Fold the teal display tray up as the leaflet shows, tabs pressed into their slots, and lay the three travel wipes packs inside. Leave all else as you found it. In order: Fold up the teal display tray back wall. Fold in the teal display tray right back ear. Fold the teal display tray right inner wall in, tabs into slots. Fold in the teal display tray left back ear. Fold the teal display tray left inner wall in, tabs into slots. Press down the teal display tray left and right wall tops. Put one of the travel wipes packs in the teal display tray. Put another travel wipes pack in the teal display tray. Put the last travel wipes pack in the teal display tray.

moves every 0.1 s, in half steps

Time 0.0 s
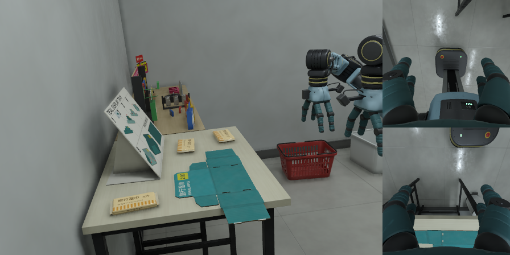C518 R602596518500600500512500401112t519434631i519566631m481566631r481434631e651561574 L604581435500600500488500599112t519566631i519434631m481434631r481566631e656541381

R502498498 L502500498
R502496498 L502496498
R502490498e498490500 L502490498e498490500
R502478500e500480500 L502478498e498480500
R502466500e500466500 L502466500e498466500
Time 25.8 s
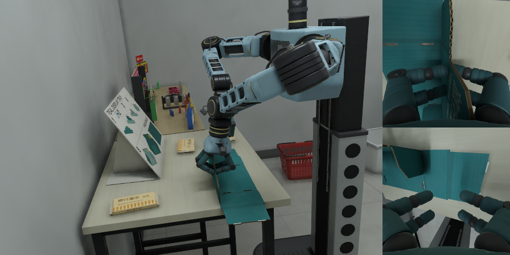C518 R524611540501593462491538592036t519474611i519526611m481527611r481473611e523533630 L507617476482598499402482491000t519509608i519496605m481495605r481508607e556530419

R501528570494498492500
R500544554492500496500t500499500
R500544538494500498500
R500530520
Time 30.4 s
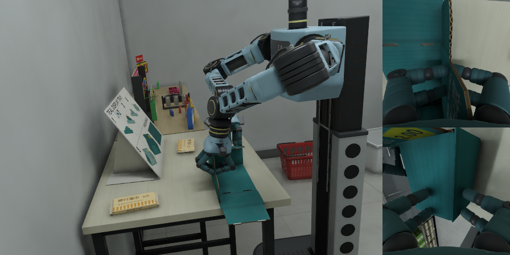C518 R527611510504577436495564577049t519467616i519532616m481532616r481468616e522558619 L507617476482598499402482491000t519509608i519496604m481495604r481508607e556530419

R502524494548500502500
R502530496548500504500
R504534498548500504500t500501500i500499500m500499500r500501500
R502540502550500504500t500501499i500499499m500498499r500501499
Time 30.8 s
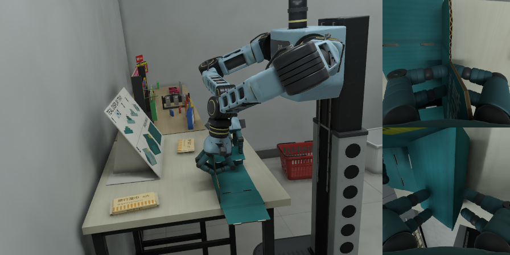C518 R527616510503592460494540591047t519469615i519532616m481532616r481469615e517555605 L507617476482598499402482491000t519509608i519496604m481495604r481508607e556530419

R502544504548500504500
R502546506546500504500t500504499i500494498m500494498r500506498
R502544506544500504500
R502538508536500502500t500504499i500494498m500495498r500506498
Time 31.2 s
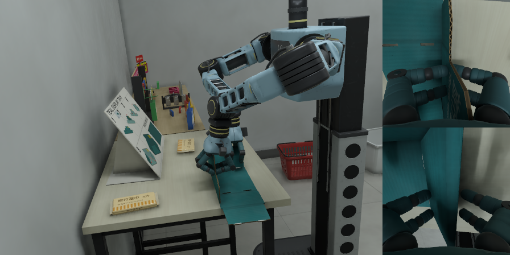C518 R527625511501599490494510599040t519472614i519528614m481528614r481473613e517554591 L507617475482598499402482491000t519509608i519496604m481495604r481508607e556530419

R502528508526500502500t500503498m500497498
R502518510i500498498m500498498
R502510512502500500500i500498498m500498498 Li500515481
R500504512494500500500t500502499i500497498m500497498r500502499
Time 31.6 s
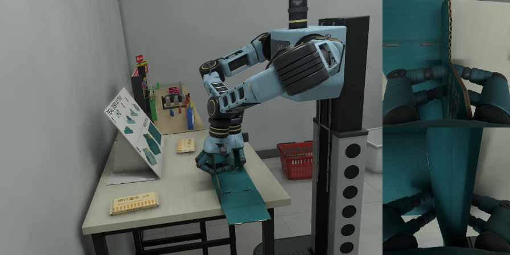C518 R527628512500600501494499600033t519475612i519524612m481525612r481476612e518555585 L507617475482598499402482491000t519509608i519496604m481495604r481508607e556530419

R500502512490500500500t500502498i500497497m500496497r500503498
R500500512488500500500t500503498i500496498m500496498r500505498
R502500512486500498500t500505496i500495496m500495496r500506495
R502500510486500498500t500505496i500495496m500495496r500507495
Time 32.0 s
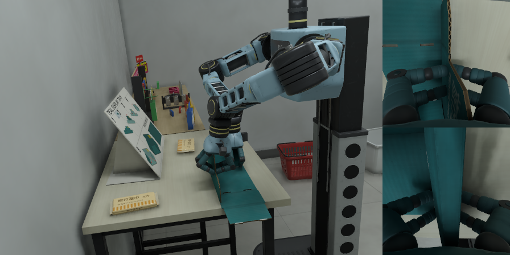C518 R527629513500600495494505600028t519476611i519520609m481520609r481477611e517555590 L507617476482598499402482490000t519509608i519496604m481496604r481508607e555530419

R502500508486500500500t500507496i500495496m500495496r500508495
R502500508488500500500t500508496i500494496m500494496r500510495
R502500506488500500500t500508497m500494497
Rt500508497i500494497m500493497r500510496
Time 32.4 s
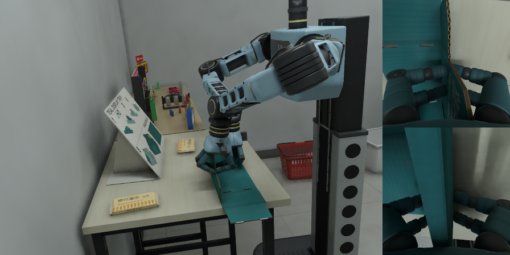C518 R527629514500599488494512599020t519480608i519516606m481517606r481481608e517556594 L507617476482598499402482490000t519508608i519495604m481496604r481508607e556530419

R502498504t500507497i500494497m500493496r500509496
Rt500507497i500493496m500492495r500509496
R504498502496500500500t500507498i500492496m500491495r500509497
Rt500507498i500492495m500491495
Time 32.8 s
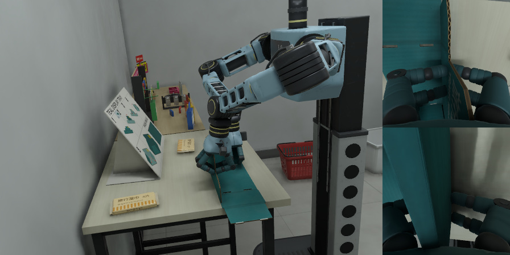C518 R527629514501599487494513599011t519485608i519512605m481513605r481486608e517556595 L507617476482598499402482490000t519508608i519495604m481496604r481508607e556530419

Ri500492495m500491495r500507497
R500496502500500500500t500506498i500491494m500490494r500508496
R500496502512500500500t500506499i500491494m500490494r500509497
R500496502524500502500t500506498i500491494r500509496
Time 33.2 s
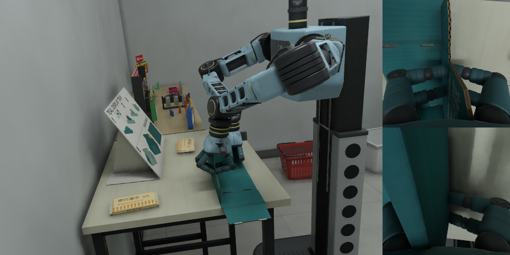C518 R527629514501599487494513599004t519488608i519508604m481509604r481489608e517556595 L507617475482598499402482491000t519509608i519496604m481496604r481508607e556530419

R502498502530500502500i500491493m500490493r500510495
R502498502526500502500t500506496i500490491m500489491
R500498502512500502500i500489490m500489490r500511493
R500498500496500500500t500507496i500489489m500488489
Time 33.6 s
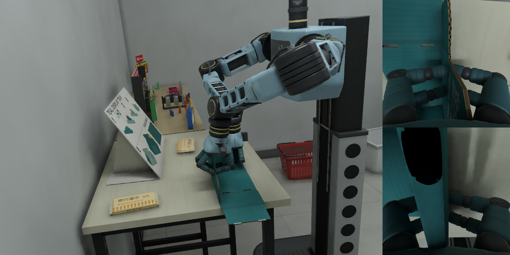C518 R527629515500600500494500600004t519489608i519508605m481509606r481489609e517555588 L507617475482598499402482491000t519509608i519496604m481496604r481508607e556530419

R500500500486500500500
R500500500480500500500i500488487m500488487r500512492
R502498500480500500500
R502496500482500500500t500508495i500487486m500487486r500513491
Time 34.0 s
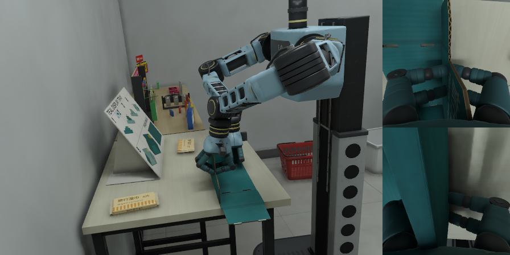C518 R527629514500599490494510599003t519489609i519508604m481508605r481489609e517556593 L507617475482598499402482491000t519509608i519496604m481496604r481508607e556530419

R502496500488500500500
Ri500487486m500486486r500514490
Rt500509494i500486485
Ri500486484m500486485r500515489
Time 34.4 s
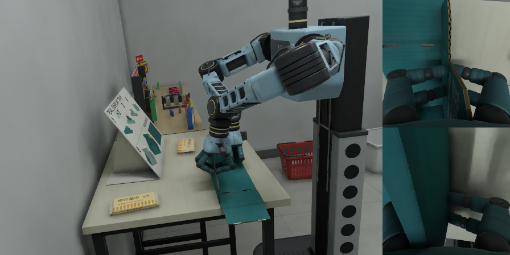C518 R527629514501599485494515599003t519489609i519508604m481508605r481489609e517556596 L507617475482598499402482491000t519509608i519496604m481496604r481508607e556530419

hold
Rt500510494i500485483m500485484r500516488
R502500500506500500500 Lt500495497i500509491m500508492r500491494
R502504502518500500500t500509495i500486484m500486485r500514490 Lt500501500i500501500m500499500r500499500
R500510502524500502500t500508495i500487485m500487486r500513491 L504498502t500502500i500498500m500498500r500502500
R500512502526500502500t500507496r500512492 L504496502t500504500i500496500m500496500r500504500
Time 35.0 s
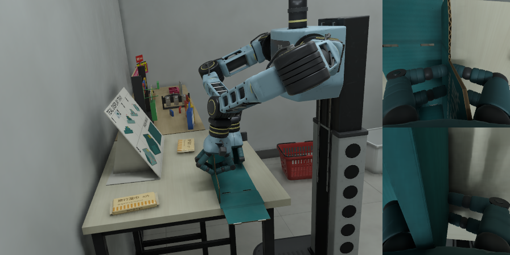C518 R527629514501599489494511599003t519489609i519508604m481508605r481489609e517556592 L507617475482598499402482491000t519510608i519495605m481494604r481509607e556530419

R500512502520500502500m500488487r500512493 L502490500t500510500i500488501m500489501r500511500
R502508504t500506497i500488486r500511494 L502478498t500518502i500479504m500481505r500519502
L502458490t500514502i500483505m500484506r500515503
L504434476t500507502i500489504m500489505r500508503
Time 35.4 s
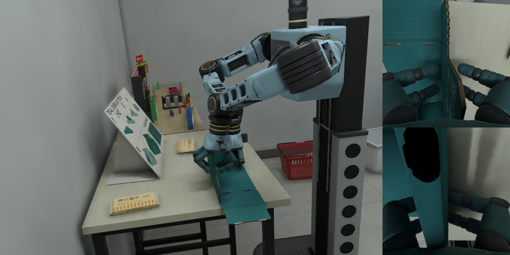C518 R527630514500600497493503600003t519488609i519507604m481508605r481489609e517556589 L507614475482598499402482491031t519526610i519478608m481479608r481525609e558529418

Rr500511495 L502432462500508500500
Rt500506498 L500450452500522500500m500497501
L496474448500540500500i500499501
L494488448500558502500
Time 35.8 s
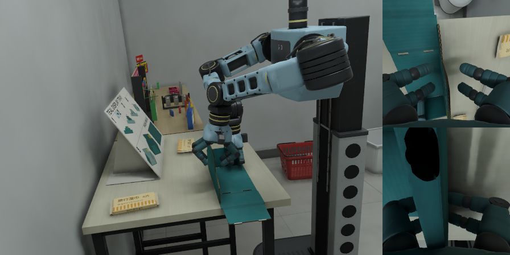C518 R527630514500600497493503600003t519488609i519507604m481508605r481489609e517556589 L507605468482598501402482501036t519526611i519474610m481474611r481527611e567529414

L494494448500572504500
L496498448502578508500
Ri500488485m500488486r500510496 L498500452502580510500
L500504454502580512500
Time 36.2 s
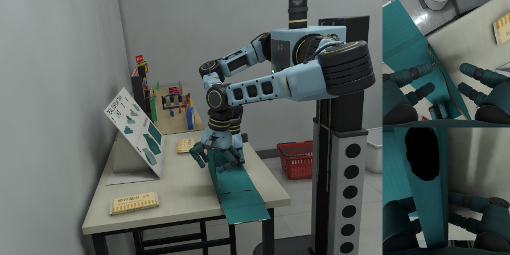C518 R527630514500600497493503600003t519488609i519507604m481508605r481489609e517556589 L506604460481598509409479536037t519526611i519474611m481474611r481527611e577531411

L502506458500582514500
L504510462500582516500
L504512468500580518500
Rt500505499i500488484m500488485 L504516474500580520500
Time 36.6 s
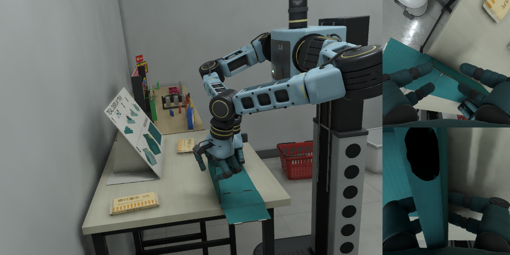C518 R527630514500600497493503600003t519488609i519507604m481508605r481489609e517556589 L506606453480596520442471576037t519526611i519474611m481474611r481527611e584534410

L506518480500578522500
L506520486498574522500
L506522492498566522500
L506524498498554518500
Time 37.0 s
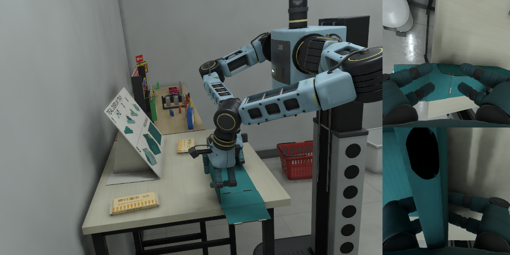C518 R527630514500600497493503600003t519488609i519507604m481508605r481489609e517556589 L507609450479593529483467593037t519526611i519474611m481474611r481527611e587535409

Ri500488483r500509497 L508534502500538514500
L506546502500522508500
L508552504
L512548502
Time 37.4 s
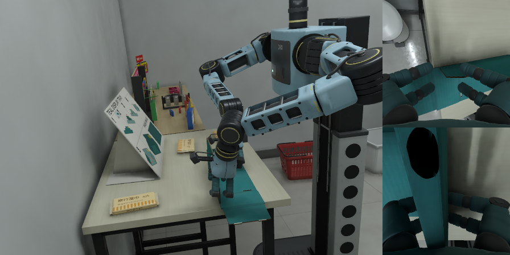C518 R527630514500600497493503600003t519488609i519507604m481508605r481489609e517556589 L507616450479592533501467594037t519526611i519474611m481474611r481527611e586536409

Rm500488484 L524536502
L538520502
L550508508
L556502516
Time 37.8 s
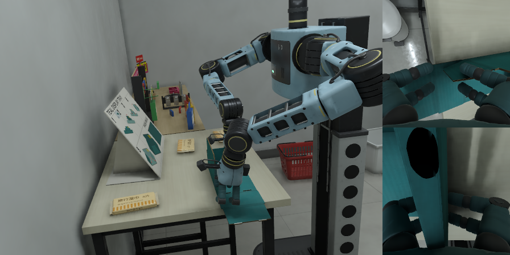C518 R527630514500600497493503600003t519488609i519507604m481508605r481489609e517556589 L511620450478592533501467594037t519526611i519474611m481474611r481527611e589537409

L556502530
L550502544
L538502554
L521500562
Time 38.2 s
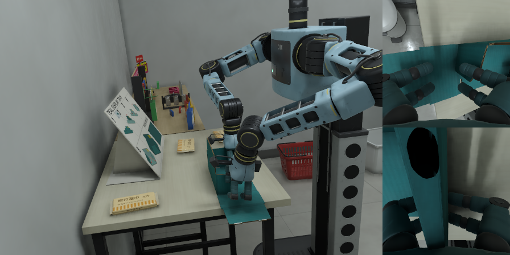C518 R527630514500600497493503600003t519488609i519507604m481508605r481489609e517556589 L520621456478592533501467594036t519526610i519474611m481474611r481527611e595537409

Rm500487483 L505500562t500501501
L490498560
L480498550
L472498542
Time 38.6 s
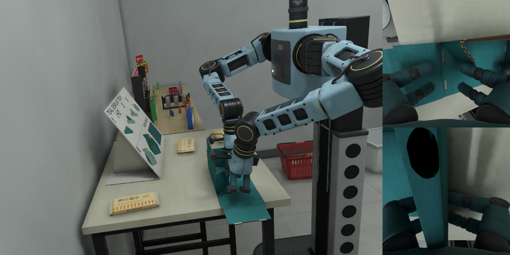C518 R527630514500600497493503600003t519488609i519507604m481508605r481489609e517556589 L520621465479592533501467594037t519526611i519474611m481474611r481527611e589537409

L470500532
L472498522
L480498514
L488498506
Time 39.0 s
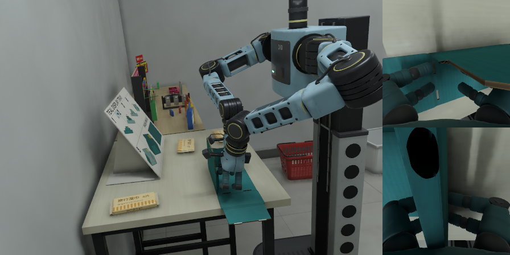C518 R527630514500600497493503600003t519488609i519507604m481508605r481489609e517556589 L515621470479592533501467594037t519526611i519474611m481474611r481527611e582537410

L506492502
L530480496
L550462474t500501500
L564444443
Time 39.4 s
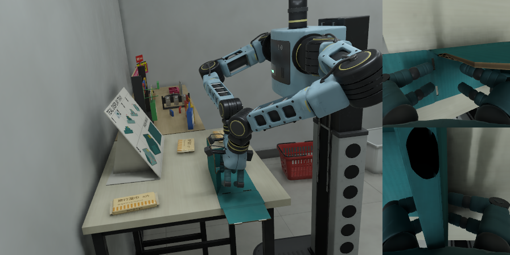C518 R527630514500600497493503600003t519488609i519507604m481508605r481489609e517556589 L518618469478592533501467594037t519527611i519474611m481474611r481527611e587537409

L567446407502500492500e638506509
L561464378504500476500e602510513
L551484372508500466500t500500499e556510510
L537494380508502466500e520506504
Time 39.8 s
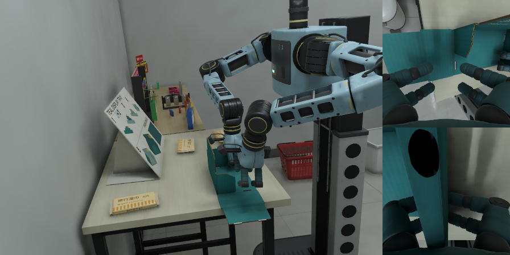C518 R527630514500600497493503600003t519488609i519507604m481508605r481489609e517556589 L528611451487593534498465594037t519527611i519474611m481474611r481527611e605538411

L527502398508502474500
L519512414508502486500
L513528432508500492500
L506544446508500498500t500501501
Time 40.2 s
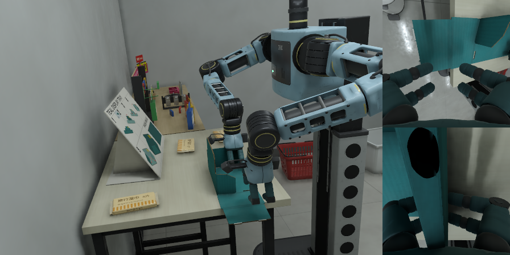C518 R527630514500600497493503600003t519488609i519507604m481508605r481489609e517556589 L532612437497592539494461592036t519526610i519474611m481474611r481527611e606538411

L502544464
L502530480
L502512494500500500500
hold
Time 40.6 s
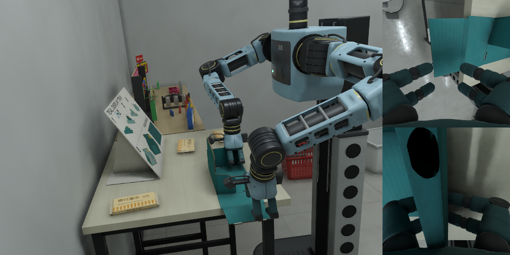C518 R527630514500600497493503600003t519488609i519507604m481508605r481489609e517556589 L532619431497591542494458591037t519527611i519474611m481474611r481527611e604538411

hold
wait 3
L500498504
hold
hold
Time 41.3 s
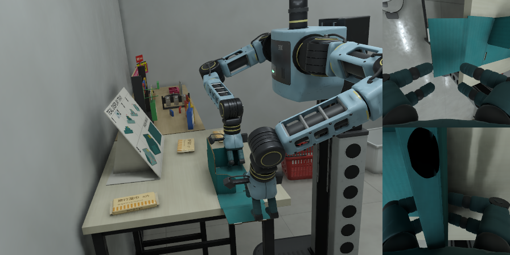C518 R527630514500600497493503600003t519488609i519507604m481508605r481489609e517556589 L532619431498591542494458591037t519527611i519474611m481474611r481527611e604538410

L502498504
hold
hold
hold
R500508504500500500500t500509496i500485478m500485477r500514493 L504522498510498502500
